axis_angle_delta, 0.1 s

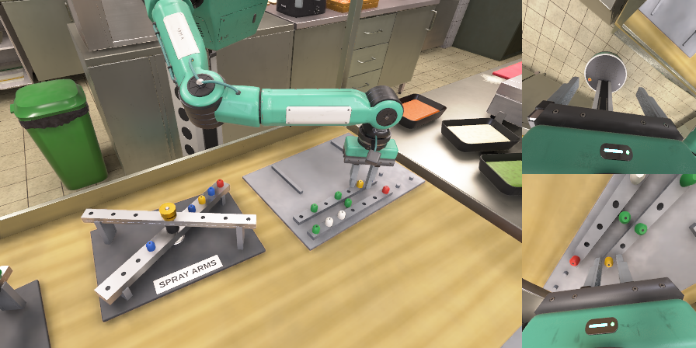R 710 -276 32, 0 1 -100, -89 -46 -1, 28. L 370 27 353, 1 0 -100, 0 -100 0, 110. Base. Camera 823 -899 549, -42 64 -65, 83 56 1

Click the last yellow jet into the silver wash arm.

right position: 0.0 0.1 0.0; rotation: 0.54 0.84 -0.09 0.1; gripper: 0.0
left position: 0.0 0.0 0.0; rotation: 0.86 0.51 -0.07 0.1
base: 0.0 0.0 0.0
